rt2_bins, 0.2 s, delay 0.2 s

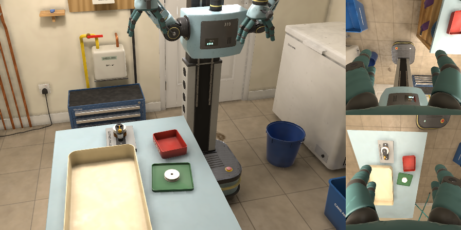R 404 -421 465, 0 0 -100, 0 100 0, 112, tips 19 -66 131, 19 66 131, -19 66 131, -19 -66 131. L 473 2 421, 0 0 -100, 0 -100 0, 112, tips 19 66 131, 19 -66 131, -19 -66 131, -19 66 131. Base. Camera 1665 -664 859, -83 23 -52, 26 96 0

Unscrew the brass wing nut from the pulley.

0 128 128 128 128 128 128 0 128 128 128 128 128 128 128 128 128 128 128 128 128 128 128 128 128 128 0 128 128 128 128 128 128 128 128 128 128 128 128 118 100 143
